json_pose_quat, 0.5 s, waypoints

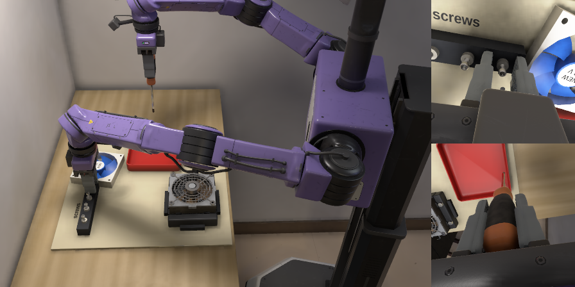R 586 -96 265, -1 1 -100, 24 -97 -1, 30. L 683 171 46, 0 0 -100, 25 -97 0, 26. Camera 187 992 948, 14 -76 -64, -98 -20 2
{"right": {"position": [0.586, -0.096, 0.265], "rotation": [0.004, -0.993, -0.121, 0.004], "gripper": 0.030}, "left": {"position": [0.683, 0.171, 0.046], "rotation": [0.000, 0.992, 0.125, -0.002], "gripper": 0.026}}

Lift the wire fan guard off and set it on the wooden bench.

{"right": {"rotation": [0.004, -0.993, -0.120, 0.004], "gripper": 0.020}, "left": {"position": [0.658, 0.169, 0.123], "rotation": [0.000, 0.994, 0.107, -0.001], "gripper": 0.029}}
